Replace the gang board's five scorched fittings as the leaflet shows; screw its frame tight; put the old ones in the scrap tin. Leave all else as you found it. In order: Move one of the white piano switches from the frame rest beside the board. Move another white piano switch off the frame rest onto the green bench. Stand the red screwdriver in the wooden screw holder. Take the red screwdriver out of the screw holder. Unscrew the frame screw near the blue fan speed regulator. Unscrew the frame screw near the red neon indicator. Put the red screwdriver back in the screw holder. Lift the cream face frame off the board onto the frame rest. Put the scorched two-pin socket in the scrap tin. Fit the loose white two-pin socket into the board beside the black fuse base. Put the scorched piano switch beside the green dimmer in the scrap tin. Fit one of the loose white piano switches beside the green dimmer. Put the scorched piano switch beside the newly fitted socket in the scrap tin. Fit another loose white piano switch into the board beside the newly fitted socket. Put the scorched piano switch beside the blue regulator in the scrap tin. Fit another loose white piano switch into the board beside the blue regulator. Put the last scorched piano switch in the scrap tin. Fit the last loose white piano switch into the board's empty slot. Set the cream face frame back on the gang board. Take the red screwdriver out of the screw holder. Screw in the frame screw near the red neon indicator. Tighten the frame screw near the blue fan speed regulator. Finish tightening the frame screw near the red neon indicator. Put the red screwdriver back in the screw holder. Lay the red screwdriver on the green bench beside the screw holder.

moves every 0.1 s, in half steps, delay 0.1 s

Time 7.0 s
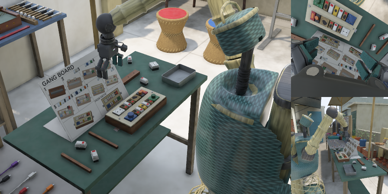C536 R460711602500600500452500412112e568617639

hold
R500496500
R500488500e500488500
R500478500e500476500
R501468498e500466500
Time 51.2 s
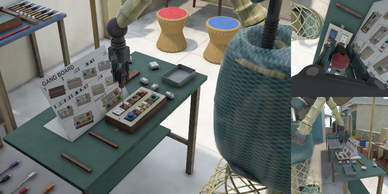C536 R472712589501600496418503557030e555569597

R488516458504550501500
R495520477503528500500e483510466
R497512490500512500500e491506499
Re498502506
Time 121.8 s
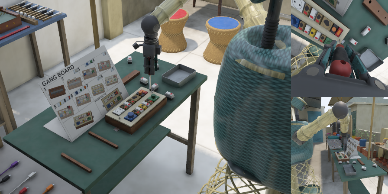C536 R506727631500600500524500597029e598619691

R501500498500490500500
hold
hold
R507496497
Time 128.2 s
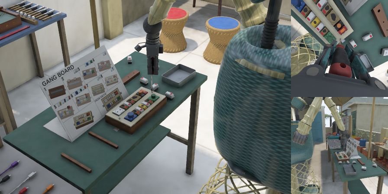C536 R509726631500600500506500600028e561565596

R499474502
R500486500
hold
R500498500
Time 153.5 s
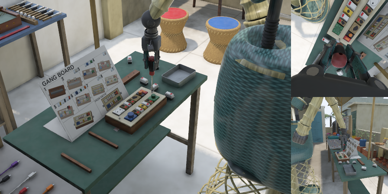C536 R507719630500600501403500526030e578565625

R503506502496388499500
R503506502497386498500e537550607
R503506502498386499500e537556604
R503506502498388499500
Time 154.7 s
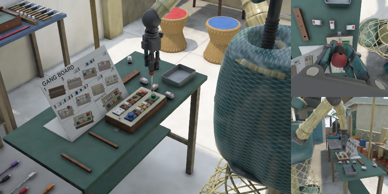C536 R507720631500600500563500423030e597596676

R502506501500392500500e510548539
R502506501500392500500
R500506500500392500500e507544532
R500506500500394500500
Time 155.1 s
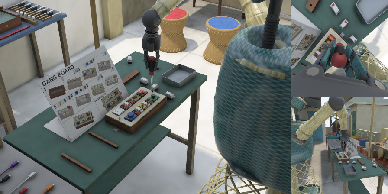C536 R507720631500600500600500493030e600605683

R502506501500394500500e507540525
R502506501500392500500
R502506501500392500500e505538521
R502506501501392498500
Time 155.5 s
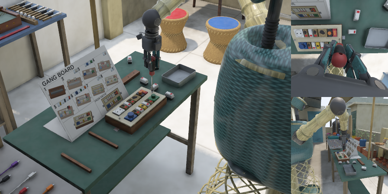C536 R507720630499600500575500566030e601613688

R500506500501392498500e500534517
R502502501501418498500
R502492501500460500500
R502488501500512500500
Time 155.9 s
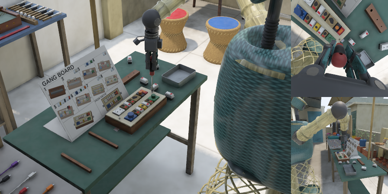C536 R507720630499600500512500599030e602620692

R501490498501564498500e495478489
R500496497501594498500e493472485
R498498499501604498500
R499498502500606500500e497468480
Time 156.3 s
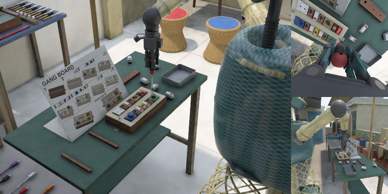C536 R507718630500600500547500588030e602616690

R500498500502606501500
R500498500502606501500e496466478
R498498499500606500500
R498498499500606500500e493464475
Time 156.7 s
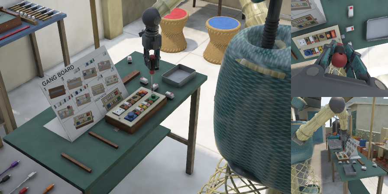C536 R507718631500600500596500528030e601608685

R500498500500606500500
R501500498500606500500e490458469
R501498498500608500500
R500498500500610500500e488452458
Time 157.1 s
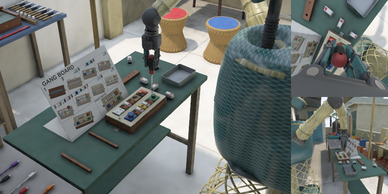C536 R507718631500600500587500451030e599600679

R500498500501610498500
R500500500501610498500e482450448
R498498499500612500500
R500498500500612500500e482446438
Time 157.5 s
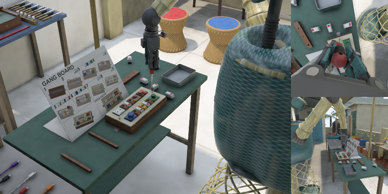C536 R507718631501600500522500403030e596589669

R501498498500610500500e478446433
R501498498501610498500e474448426
R500498500501610498500
R500500500501612498500e468452416
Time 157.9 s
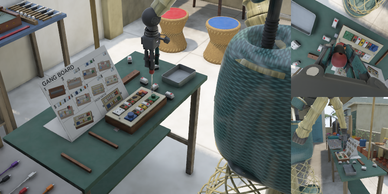C536 R507718631500600499442500418030e591577654

R500498497502612501500
R501498498502610501500e466460410
R501498498501610498500
R500500497501610498500e463474413
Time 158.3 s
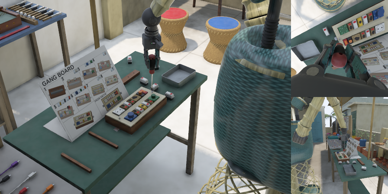C536 R507718631500600500401500488030e584567635

R498500499500610500500
R500498500500610500500
R500498500500610500500e462486412
R498500499501610498500e461492414
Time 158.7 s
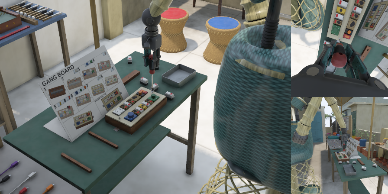C536 R507718631500600499425500566030e576562616

R500500500501610498500
R500498500503602500500e465500421
R498498499502564501500
R500500500500522500500
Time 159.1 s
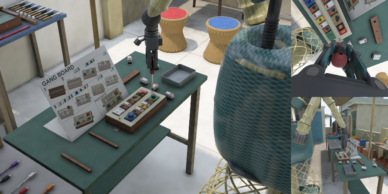C536 R507717631500600500497500600030e568561598

R502500501
hold
R500498497500500500500
R498500496
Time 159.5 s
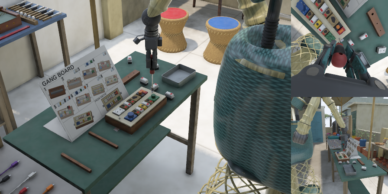C536 R507717632500600500507500600030e567561597

R497504498
R498510499
R498514499
R500510500
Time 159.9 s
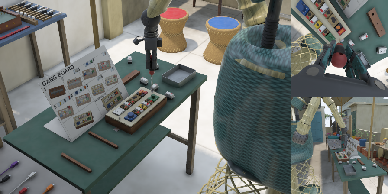C536 R507719631500600500507500600030e566562597

hold
R500506500
hold
R501506498500492500500
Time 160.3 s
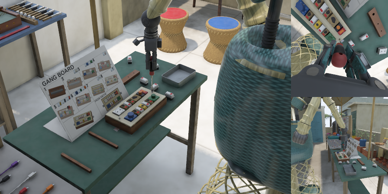C536 R507719631500600500507500600030e566562597

R501506498500456500500
R501506498499418502500
R503506500497400500500e534504583
R504506501497394500500
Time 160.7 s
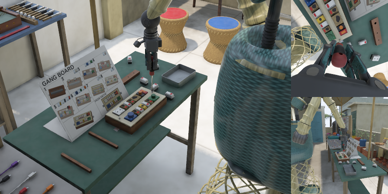C536 R506719631500600501476499597030e568562602

R504506501497394500500e538510595
R502506501497394500500
R502506501497394500500
R502506501497394500500e537528600
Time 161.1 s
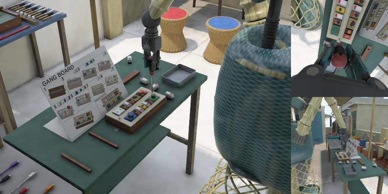C536 R507719631500600501414499552030e576563619

R502506501497394500500
R502506501496394499500
R502506501496394499500e538544603
R503506500497394498500
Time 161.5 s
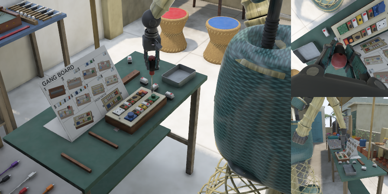C536 R507719631500600501403500476030e583568637

R502506501497394498500e534556597
R502506501497394498500
R503506502498394499500e528560588
R504506501498396499500
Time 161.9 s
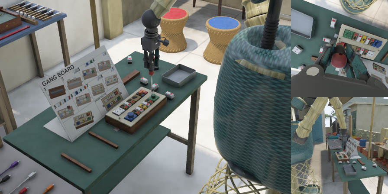C536 R507719631500600501449500414030e590578655

R502506501500396497500e518558569
R502506501501394498500
R502506501501394498500e514556554
R502506501501394498500
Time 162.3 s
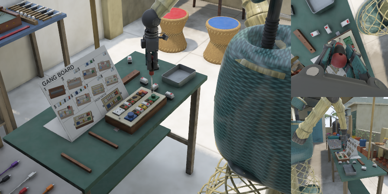C536 R507720631499600500524500403030e596590670

R502506501501394498500e507550542
R502506501501394498500
R502506501503394500500e506544533
R502504501503402500500
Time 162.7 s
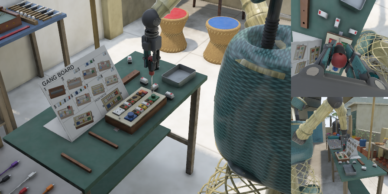C536 R507720631500600499586500449030e599601679

R502496501503438500500
R500488500501484498500
R500488500503538500500e501482488
R500494500503582500500e495468477
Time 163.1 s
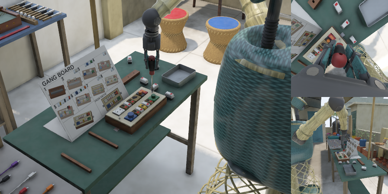C536 R507719631500600499600500491030e600605683

R500498500500600500500
R498498499500604500500e489454463
R501498498500604500500
R500498500500604500500e487452456
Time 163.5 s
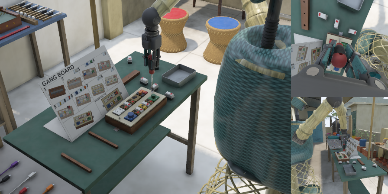C536 R507718631500600500571500430030e599597677

R500498500500604500500
R500500500501604498500e482450446
R501498498501604498500
R500498497500604500500e481450437
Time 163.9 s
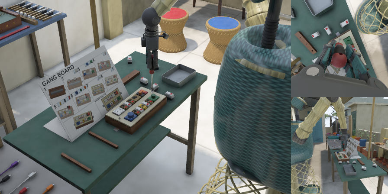C536 R507718631500600500501500400030e595586666

R500498497500604500500
R500500500500604500500e475452428
R500498500501604498500
R500498500501604498500e470456420
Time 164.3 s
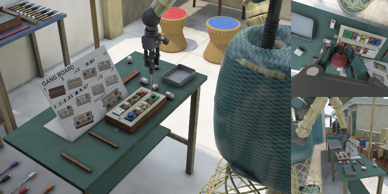C536 R507718631500600499430500429030e590575651

R501498498503604500500
R501500498502604501500e468466416
R501500498500602500500
R500500500500602500500
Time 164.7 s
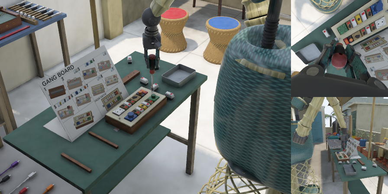C536 R507718631500600500400500500030e583567633

R497498500501604498500e464480416
R500498497501604498500
R500500497500602500500
R500500500500602500500e465492421
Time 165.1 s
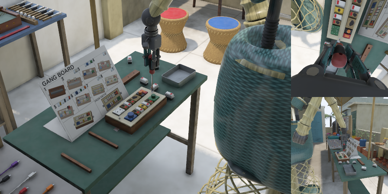C536 R507718631500600500429500571030e576562615

R500498500501604498500e467496423
R500498500503596500500
R498498499502558501500
R500498500500520500500
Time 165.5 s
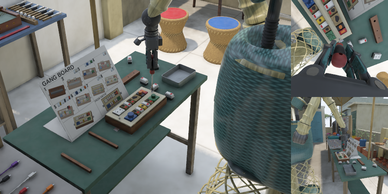C536 R507718631500600500498500600030e568561598

hold
hold
R498500499500500500500
hold
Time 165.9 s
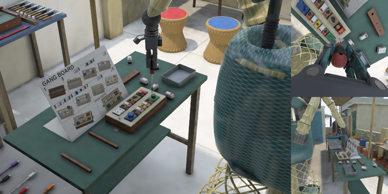C536 R507717632500600500507500600030e567561596

R501500498
R501502498
R500506497
R500512497
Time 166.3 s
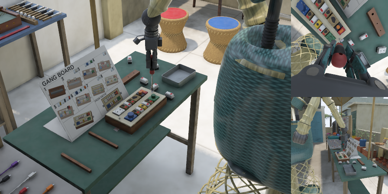C536 R507718631500600500507500600030e567562596

R500512497
R500506500
hold
hold
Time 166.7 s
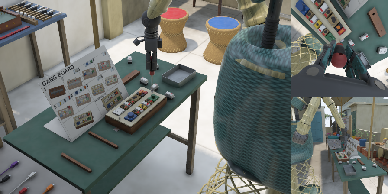C536 R507719631500600500507500600030e566562596

hold
R501506498500454500500e512502538
R501506498500406500500
R502506501499390502500e534504590
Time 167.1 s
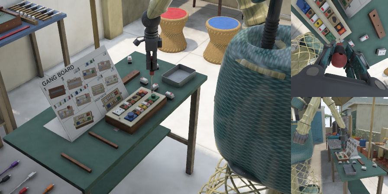C536 R507719631500600500494500600030e567562599

R502506501497388500500
R502506501497386500500e537514597
R500506500498386499500e537520597
R500506500497388500500
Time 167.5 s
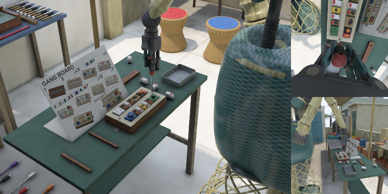C536 R507719631500600500422500563030e575563617

R502506501497388500500e537530600
R502506501497388500500
R502506501497388500500e537542600
R502506501497386500500e536550601
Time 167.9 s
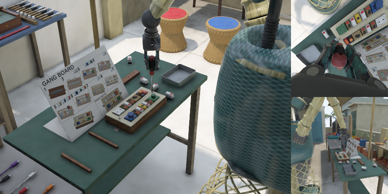C536 R507719631500600500401500484030e583568636

R502506501497386500500e536554599
R502506501500388500500e530558592
R500506500500388500500
R500506500498386499500
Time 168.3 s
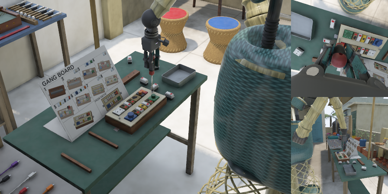C536 R507719631500600500446500416030e590579655

R502506501498386499500e523562572
R502506501500388500500
R502506501500388500500e516560560
R500506500500388500500
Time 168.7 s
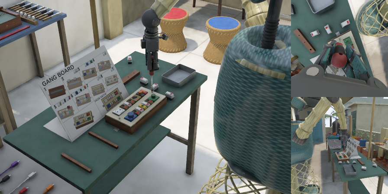C536 R507720631500600500526500403030e596590670

R499506502500388500500e511554547
R500506500500388500500
R500506500500390500500e509548536
R500506500500392500500
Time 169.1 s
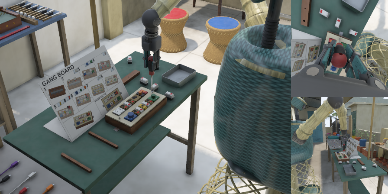C536 R507720631500600500589500454030e599601680

R500506500500394500500e506544529
R500506500500392500500
R500506500500392500500e504540525
R500506500500394500500
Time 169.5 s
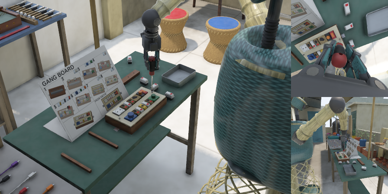C536 R507720630500600500595500532030e600610686

R500506500500392500500e504538522
R502506501500392500500
R502506501500392500500e505534518
R501506498502416501500
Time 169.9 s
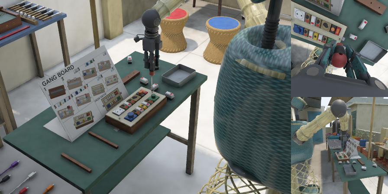C536 R507720630500600500543500590030e601617690

R501506498502460501500
R500506500500488500500
hold
hold
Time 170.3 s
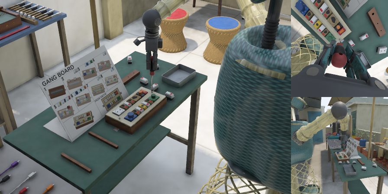C536 R507720630500600500507500600030e602620692

hold
R495484504500504500500
R488466514498512499500
R471468534494524498500e509502504
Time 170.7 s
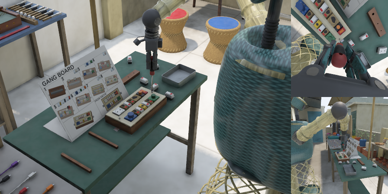C536 R507719631500600499508501600030e602620692

R457486550490536498500e500514507
R449502562488544496500e493516507
R448508564489546495500e487516505
R447508561490546493500e480516503
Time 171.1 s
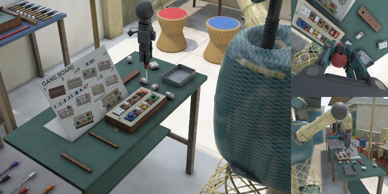C536 R499715641501600492532507594030e603621693

R447508561490546493500e476516503
R447510561490546493500e474516502
R447510561490546493500
R447510561490546490500
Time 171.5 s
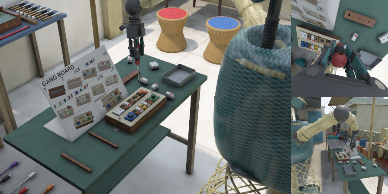C536 R488717655503599483563511577030e597625693

R447508561491544489500
R447510561491544489500
R449510562489544488500e456524496
R449512562490544486500e452528495
